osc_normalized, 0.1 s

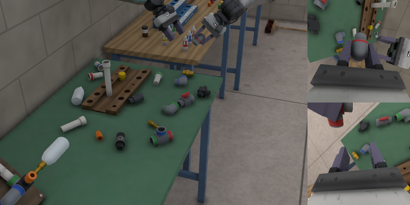R 224 -179 1083, 53 37 -76, 33 -92 -22, 50. L 313 -107 1087, -25 -67 -70, -54 -51 67, 34. Base. Camera 1653 -839 1730, -79 30 -53, 37 93 -3

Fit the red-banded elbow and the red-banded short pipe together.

[0.000, 0.000, 0.000, 0.000, 0.000, 0.000, -0.06, 0.000, 0.000, 0.000, 0.000, 0.000, 0.000, 1.00, 0.001, 0.004, 0.037]
